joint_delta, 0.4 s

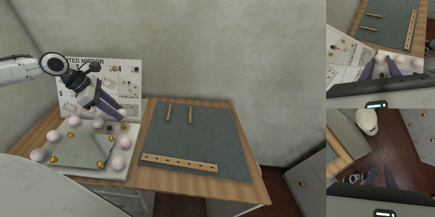R joints 75 84 -78 120 -93 89 57, 355 -384 923, 0 0 -100, -35 -94 0, 27. L joints 77 94 -82 116 104 -60 147, 414 365 951, 32 -37 -87, -76 -64 0, 44. Torso joints 375. Base. Head 26 44. Camera 143 36 1348, 65 31 -70, 44 -90 0

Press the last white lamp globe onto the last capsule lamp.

R500500500500500500500500 L472506476484500540462490 B500500500 E500500
